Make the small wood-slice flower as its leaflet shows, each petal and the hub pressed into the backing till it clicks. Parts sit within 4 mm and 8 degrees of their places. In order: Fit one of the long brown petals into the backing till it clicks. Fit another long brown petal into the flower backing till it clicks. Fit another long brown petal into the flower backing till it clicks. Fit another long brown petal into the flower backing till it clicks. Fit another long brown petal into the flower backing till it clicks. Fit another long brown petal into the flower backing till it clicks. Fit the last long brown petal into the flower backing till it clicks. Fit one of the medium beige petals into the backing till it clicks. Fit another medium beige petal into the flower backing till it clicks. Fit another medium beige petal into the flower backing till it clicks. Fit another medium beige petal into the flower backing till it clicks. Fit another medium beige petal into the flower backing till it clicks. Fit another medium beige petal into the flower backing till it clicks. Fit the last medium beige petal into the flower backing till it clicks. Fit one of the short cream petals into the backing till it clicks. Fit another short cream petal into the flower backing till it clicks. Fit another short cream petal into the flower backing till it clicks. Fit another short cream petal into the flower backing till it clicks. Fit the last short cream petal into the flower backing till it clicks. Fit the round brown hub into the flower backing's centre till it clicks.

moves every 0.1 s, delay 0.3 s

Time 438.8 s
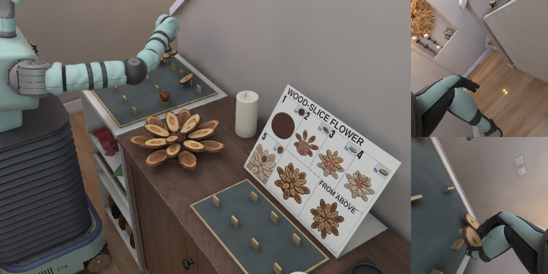C538 R460719677530594519445501583025t514518605i516556605m504555606e439687583 L290750724501600500414500448081t513510603i518411604m503410605e226707654

R505498447499484497500
R505500447499483497500
R504499447499483497500
R504499447500483497500
R504500447500483497500
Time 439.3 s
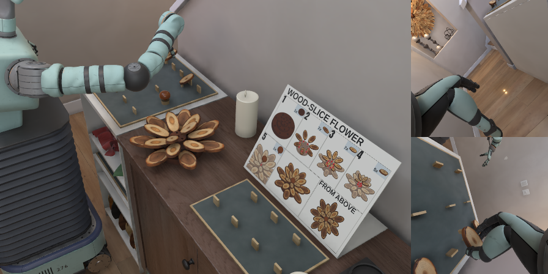C538 R463713652530592526424506565025t513518604i519556605m504555606e443684562 L290750724501600500414501448081t513510603i518411604m503410605e226707654

R505500447500483497500
R505500447500483497500
R505500447500484497500
R504500447501484497500
R504499447501483497500
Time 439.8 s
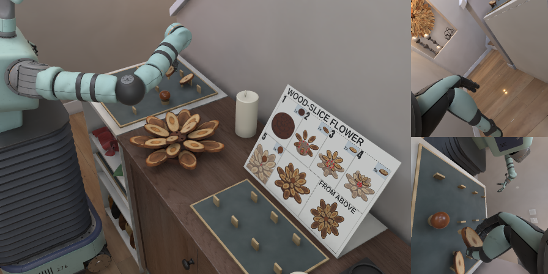C538 R465713624526589536408511538025t513518604i519556605m504555606e440681540 L290750724501600500414501448081t513510603i518411604m503410605e226707654

R505499447501483497500
R505500447501483497500
R505501447501483497500
R505500448502483497500
R504500447502483497500
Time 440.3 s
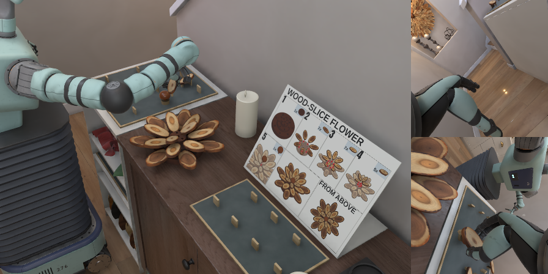C538 R468713595519586546402517508025t513518604i519556605m504555606e434676523 L290750724501600500414501448081t513510603i518411604m503410605e226707654

R504501448502484498500
R504505455502486498500t504529490i498483494
R503511465501489498500
R501515479500493499500
R500515493
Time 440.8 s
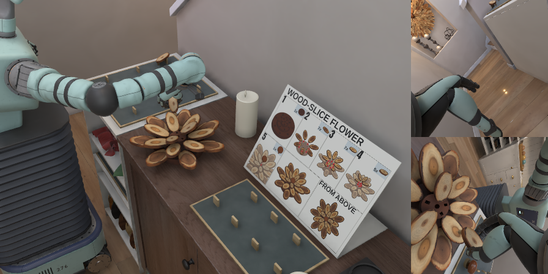C538 R471714567508583555405523480025t513518604i519556605m504555606e427670514 L290749724501600500414501448081t513510603i518411604m503410605e226707654

R499509499
R499502500
hold
hold
hold
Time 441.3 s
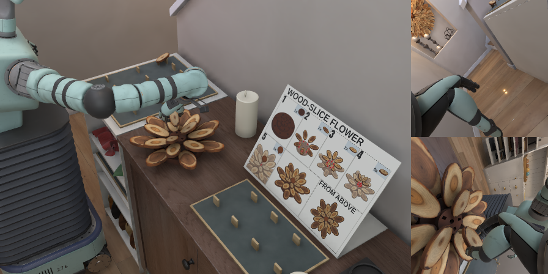C538 R471720562505583556406523474025t514518604i518556605m504555606e426671513 L290750724501600500414501448081t513510603i518411604m503410605e226707654

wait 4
R498498501
hold
hold
hold
R498505500501497499500
R497510501502494499500
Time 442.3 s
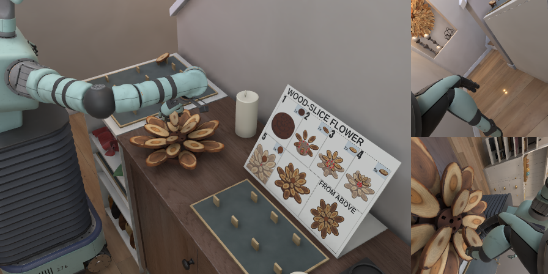C538 R471720562505583556406523474025t514518604i518556605m504555606e426671513 L290750724501600500414500448081t513510603i518411604m503410605e226707654

R498509501502496499500
R499506500
R499502499
R498500499t502528490
R497500498
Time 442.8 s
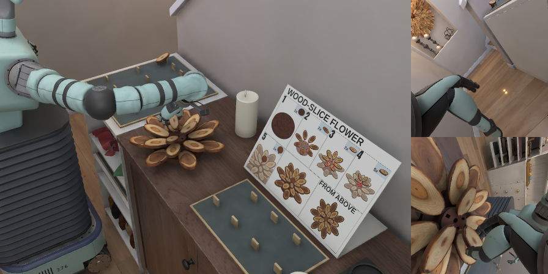C538 R470725563503581558408525470025t514518604i518556605m504555606e427673513 L290750724501600500414500448081t513510603i518411604m503410605e226707654

R497499497499502500500
R497499497500503500500
R497499499500504501500
R500500500498502505500
R503501502496499508500
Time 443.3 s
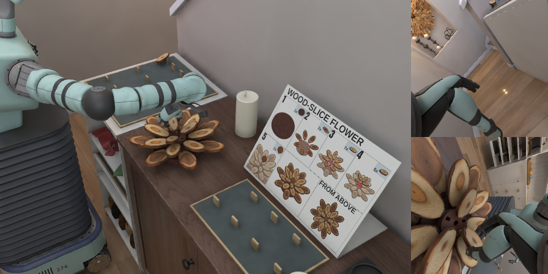C538 R470725562505582558407525472025t513517604i518556605m504555606e426673512 L290750724501600500414500448081t513510603i518411604m503410605e226707654

R504502504495496510500
R505502505494495510500
R503503505493497507500
R501503504494499504500
R500501502497499502500
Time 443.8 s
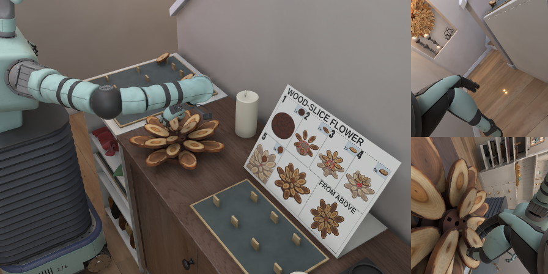C538 R471727563491585551406509468025t513517604i518555605m504555606e432676520 L290750724501600500414500448081t513510603i518411604m503410605e226707654

hold
hold
Rt502522494i499487496m500491496
Rt501508499i500496499m500497499
Rt500499500i500501500m500501500
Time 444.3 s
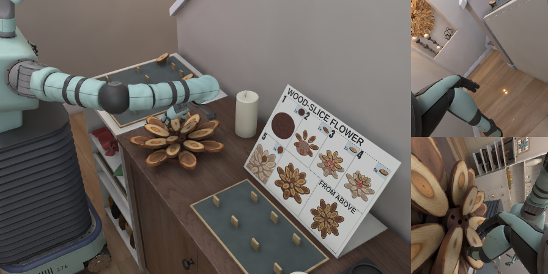C538 R472728564487588546406503466025t514517604i518556605m504555606e434676524 L290749724501600500414501448081t513510603i518411604m503410605e226707654

Ri500501500
Rt499499500i500502500m500502500
Rt500498500i500502500m500502500
Rt499495500i500505500m500507500
Rt499494500i500508500m500510499
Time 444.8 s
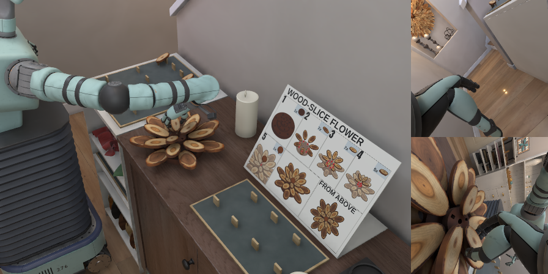C538 R472728564487588546406504466030t514515604i518558605m504556606e434676524 L290750724501600500414500448081t513510603i518411604m503410605e226707654

Rt499498500i500506500m500508499
Rt499501500
hold
hold
R498497500
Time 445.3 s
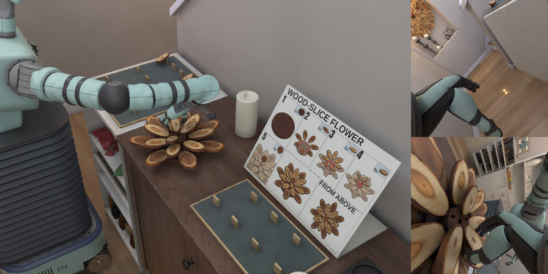C538 R472728564487588546406504466042t513512604i518566605m504566605e434676524 L290750724501600500414500448081t513510603i518411604m503410605e226707654

R498494500
R500491499500501499500
R504489496499505494500
R508488493499509488500
R511491491498511486500
R512495490498512486500
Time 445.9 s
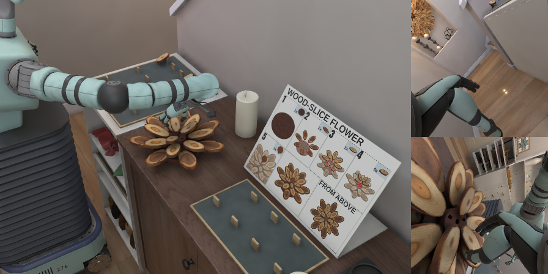C538 R473725563492588546405507469042t513512604i518566605m504567605e433675522 L290750724501600500414500448081t513510603i518411604m503410605e226707654

R509500492498512486500
R505505494497511487500
R502506497498507492500
R500506499500502497500
R499507500
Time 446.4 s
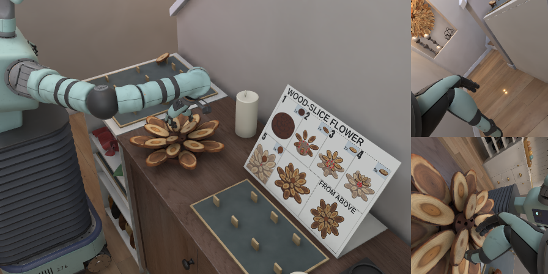C538 R479725559525588540406532489042t513512604i518566605m504567605e427673513 L290750724501600500414500448081t513510603i518411604m503410605e226707654

R500510500
Ri500503501m499501501
R503508500i501506501m499503501
Ri501507501m499504501
Ri501508501
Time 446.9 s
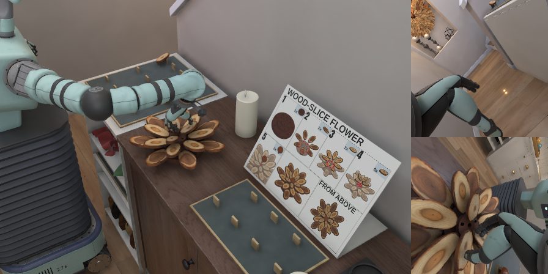C538 R479726558528588539406534491038t513512604i517561604m504563604e426673512 L289750724501600500414501448081t513510603i518411604m503410605e227707655

R503505501t500499500i502511501m500507501
R501494501t500493500i502518501m500514501
R497481504500501500500t500492500i503521500m500516501
R493475516500504501500t500494500i502517499m500510500
R490477530500507502500i500501500m500501500
R488486542500510503500i499494501m500496500
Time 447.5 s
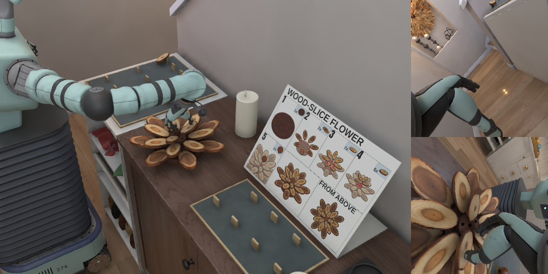C538 R479725559527588539406533491051t513509605i518573606m503572605e426672512 L290750724501600500414500448081t513510603i518411604m503410605e226707655

R487495550500512504500i498492501
R487499553500512504500i499495500
R487499553501512504500
R487498553502512505500
R487498553502512505500
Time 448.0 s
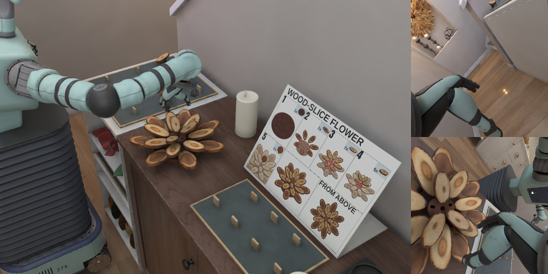C538 R474717579529590533404528508058t512505604i518576606m503575605e431675519 L290750724501600500414500448081t513510603i518411604m503410605e226707654

R487498553501513504500
R487499553502513504500
R487499552503513504500
R487499552502512503500
R487499553502512503500
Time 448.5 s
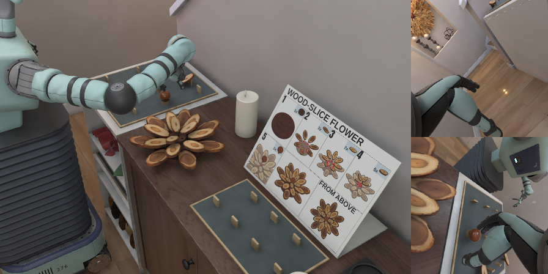C538 R467717609529592527407520531057t512505605i518574605m503574605e439682535 L290750724501600500414500448081t513510603i518411604m503410605e226707654

R487499553503513504500
R487499552503513504500
R487498552504512503500
R488499552504512502500
R488499552503513502500
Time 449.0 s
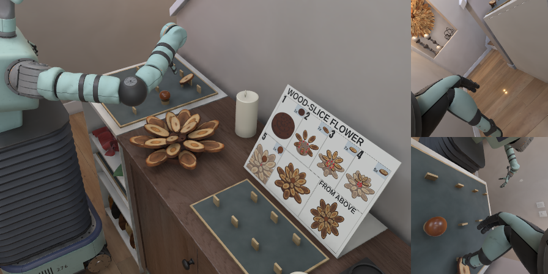C538 R460717639528593523416512553057t512505605i518574605m503574605e442688555 L290750724501600500414500448081t513510603i518411604m503410605e226707654

R487499552504513503500
R487499552504513503500
R487499552504513502500
R488501550504512501500
R490507542504510501500
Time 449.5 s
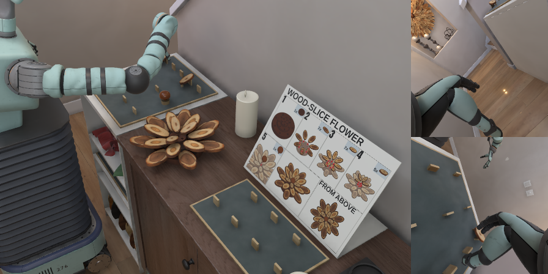C538 R453717668527594521431503573057t512505605i518574605m503574605e440690578 L290750724501600500414500448081t513510603i518411604m503410605e226707654

R492514533503508500500
R496518517502505500500
R499517504
R500510499501500499500
hold
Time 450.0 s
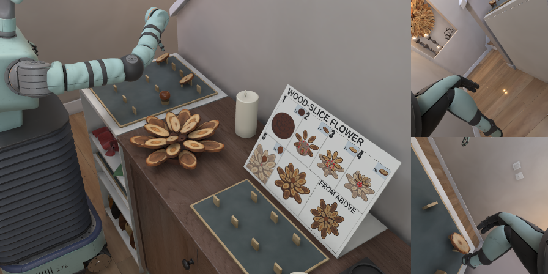C538 R448722692527594521446497584057t512505605i518574605m503574605e433693595 L290750724501600500414500448081t513510603i518411604m503410605e226707654

hold
hold
hold
hold
hold
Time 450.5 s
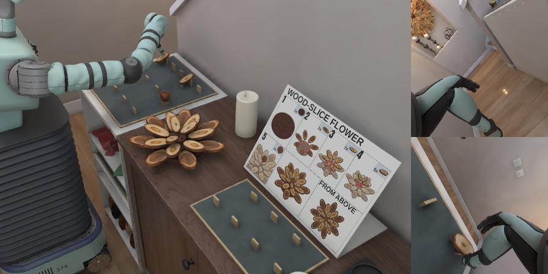C538 R448726692528594521447497585057t512505605i518574605m503574605e432695594 L290750724501600500414501448081t513510603i518411604m503410605e226707654

hold
hold
R500498497
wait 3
R502507501499500500500t500505500i500495500m500495500
R504515504498499500500
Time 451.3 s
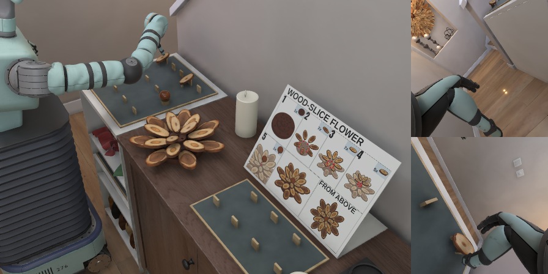C538 R448726692528594521447497585057t512505605i518574605m503574605e433695594 L290750724501600500414500448081t513510603i518411604m503410605e226707654

R505517504498499500500i500495500m500495500
R504516503t500504500i500495500m500495500
R504512502499500499500t500504500i500495500m500495500
R503508500t500504500i500495500m500495500
R501504499t500504500i500495500m500495500
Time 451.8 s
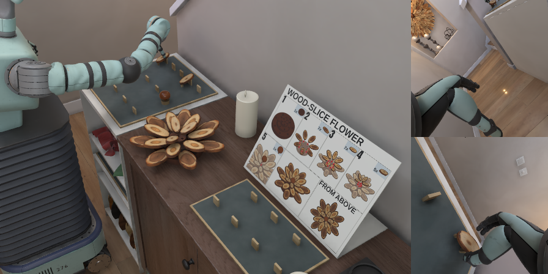C538 R450733693528594519446499584048t513509605i518569605m503569605e430697598 L290750724501600500414500448081t513510603i518411604m503410605e226707654

R499500499t500504500i500495500m500494500
Rt500504500i500495500m500494500
Rt500504500i500495500m500494500
Rt500504500i500495500m500494500
Rt500499500i500495500m500494500
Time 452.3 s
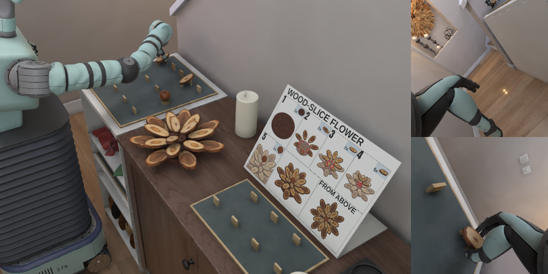C538 R451736694528594518446500584034t513515605i518561605m503561606e429697600 L290750724501600500414500448081t513510603i518411604m503410605e226707654

Rt500506499i500497499m500498499
Rt501517496i500492497m500496497
Rt502528492i499487496m500494497
Rt503528491i499485495m501492497
Ri499483494m501490496
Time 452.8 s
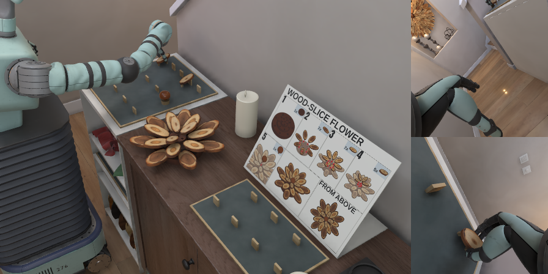C538 R451736694528594518446500584028t513516605i518557605m503556606e429697600 L290750724501600500414501448081t513510603i518411604m503410605e226707654

Ri500482494m501489496
hold
Rt502526491
R499497499
R500489499
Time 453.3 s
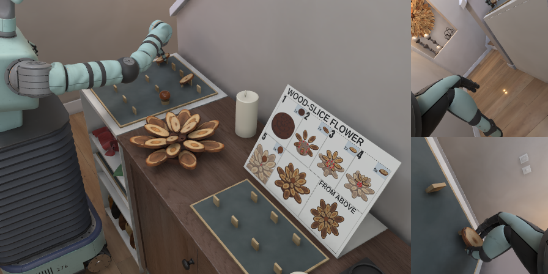C538 R451736694528594518446500584026t513519604i518557605m504557605e429697600 L290750724501600500414500448081t513510603i518411604m503410605e226707654

R500479498
R499468498
R500460497500499500500
R503458490500495500500
R506462482500491499500
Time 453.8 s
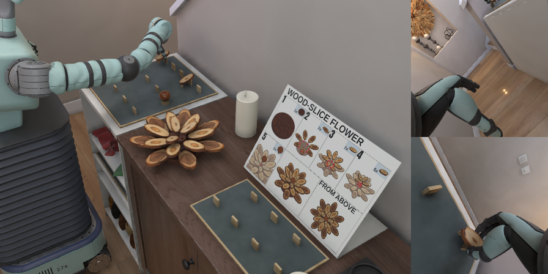C538 R451730694528594518446500584026t513519604i519557605m504557605e430693599 L290750724501600500414500448081t513510603i518411604m503410605e226707654

R508476474500487499500
R510490469500483498500
R511498468500482498500
R510500468500482499500
R510499468500482498500
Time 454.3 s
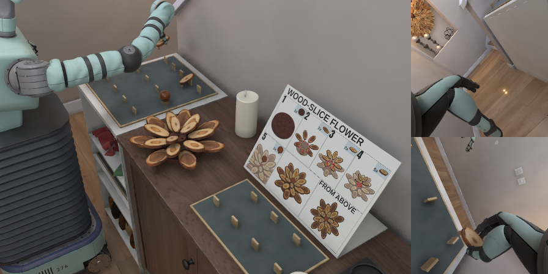C538 R454713686527594523433501574026t513519604i519557605m504557605e435684593 L290750724501600500414501448081t513510603i518411604m503410605e226707654

R511499468500482498500
R511499468500482498500
R511499468500483498500
R511500468500483498500
R510500468500482499500
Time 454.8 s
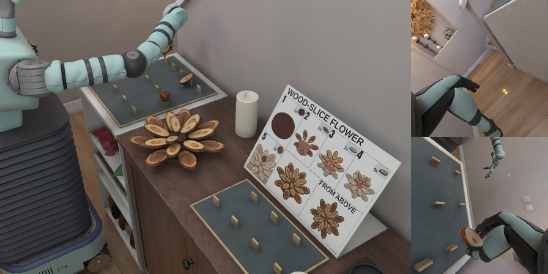C538 R460713669521592532412504547026t513519604i519557605m504557605e439683583 L290750724501600500414501448081t513510603i518411604m503410605e226707654

R510499468500482499500
R511499468501482498500
R511500468501482498500
R511500468501482498500
R511500468501482498500
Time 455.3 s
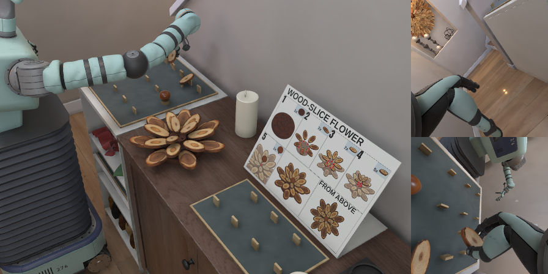C538 R466713652512591539401507515026t513519604i519557605m504557605e440679577 L290750724501600500414501448081t513510603i518411604m503410605e226707654

R510500467500483499500
R507499466500483499500
R504499464501482498500
R500500462502482498500t503527491m500490497
R497500460501482499500
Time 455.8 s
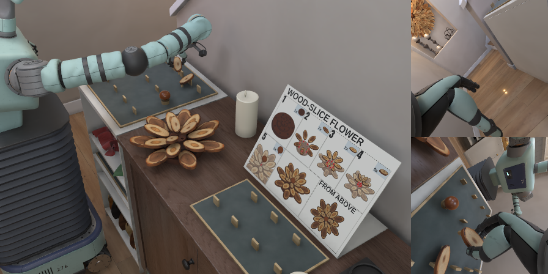C538 R472713635501590544402510482026t513519604i519557605m504557605e441674573 L290750724501600500414500448081t513510603i518411604m503410605e226707654

R497500459501482500500
R496500460501482500500
R495500460501482499500
R496500459502482499500
R496500460502482500500
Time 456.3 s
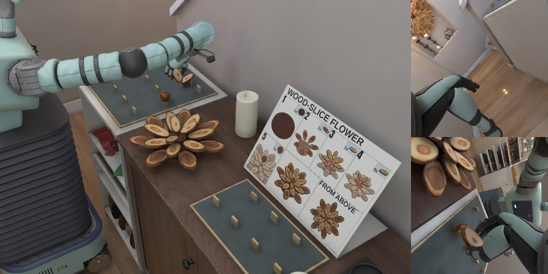C538 R471713614488588545414513451026t513519604i519557605m504557606e442668559 L290750724501600500414501448081t513510603i518411604m503410605e226707654

R496499460501482500500
R496499460501481500500
R496499460501481500500
R496500460501482500500
R496500461502482501500
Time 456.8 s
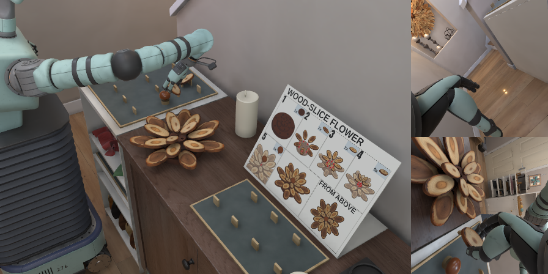C538 R469713593474587542436517425026t513519604i519557605m504557606e439661545 L290750724501600500414501448081t513510603i518411604m503410605e226707654

R496499461502482501500
R496499461501482501500
R496499461501482501500
R496501462501482500500
R496506467501485500500
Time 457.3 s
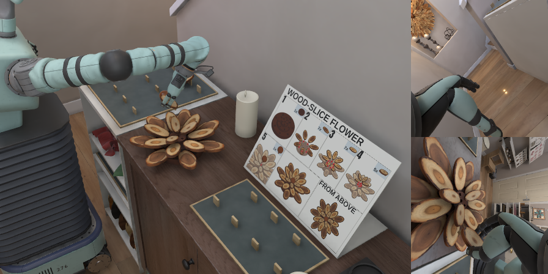C538 R467713571460585534464520409026t513519604i519557605m504557606e434656533 L290750724501600500414501448081t513510603i518411604m503410605e226707654

R497512473501488501500
R498516485500493501500
R499515495
R499508499
R499502500
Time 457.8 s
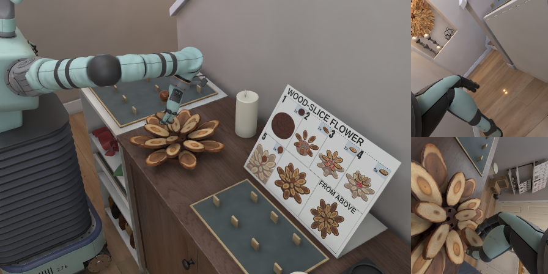C538 R465718553450583524491522403026t513519604i519557605m504557606e430656525 L290750724501600500414501448081t513510603i518411604m503410605e226707654

hold
Rt504527491i498482494m500490496
hold
hold
hold
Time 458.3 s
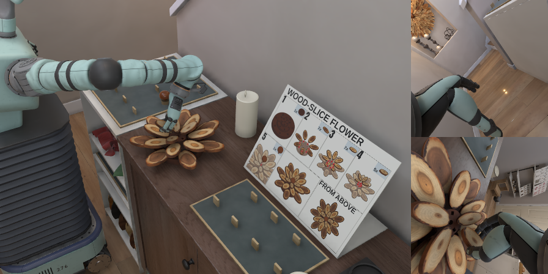C538 R465721552450583523491522403026t513519604i519557605m504557606e430657525 L290750724501600500414501448081t513510603i518411604m503410605e226707654

R499498500
hold
R499498501
hold
hold
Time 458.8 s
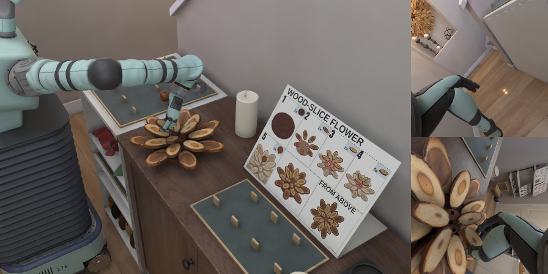C538 R465721552450584523491522403026t515518604i518557605m503556605e430657525 L290750724501600500414500448081t513510603i518411604m503410605e226707654

Rt501527491
hold
R498499500500499499500
R498503500501496498500
R499507499501494498500
R499507499
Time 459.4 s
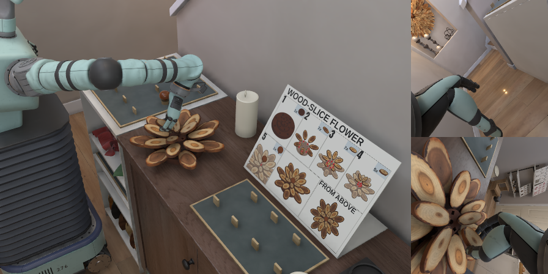C538 R465721553450584523492522403026t515518604i518557605m503556605e430657525 L290750724501600500414500448081t513510603i518411604m503410605e226707654

R499505500
R499502500
R500500499t500527491
R500500498
R500500497500501500500
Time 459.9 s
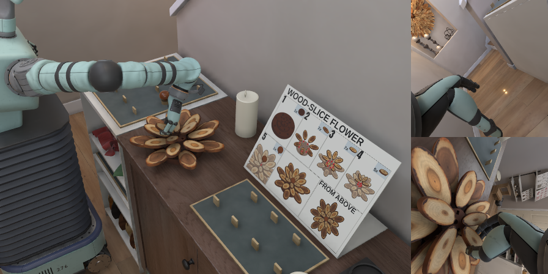C538 R465725553451584521498522403026t514518604i518557605m503556605e430658524 L290750724501600500414500448081t513510603i518411604m503410605e226707654

R501499496500503500500
R501499497500504499500
R499500501495502499500
R497501504491499499500
R497501506489497498500
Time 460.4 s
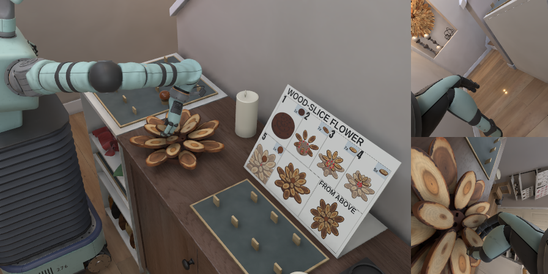C538 R466725551452585523494523403026t512518604i518556605m503557605e430659524 L290750724501600500414500448081t513510603i518411604m503410605e226707654

R496503507488495497500
R496504506491496497500
R497503503495499496500
hold
R498500500499499499500
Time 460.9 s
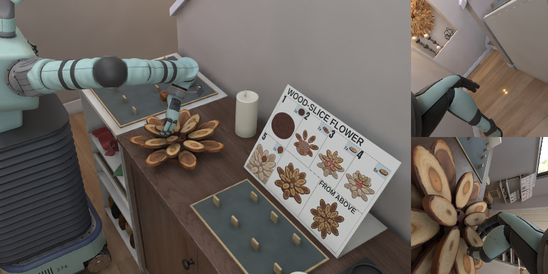C538 R464727554455589504500504400026t513518604i518557605m503556605e433658530 L290750724501600500414500448081t513510603i518411604m503410605e226707654

hold
hold
Rt502521494i499487496m500492497
Rt500507499i500495499m500497499
Rt500499500i500501500m500501500
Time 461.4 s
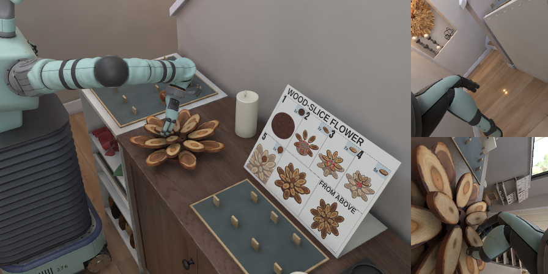C538 R464728554457590501500501400026t513518604i518557605m503556605e433658530 L290750724501600500414500448081t513510603i518411604m503410605e226707654

hold
Rt500499500i500502500m500502500
Rt500498500i500502500m500503500
Rt500495500i500505500m500507500
Rt499494500i500507500m500508500
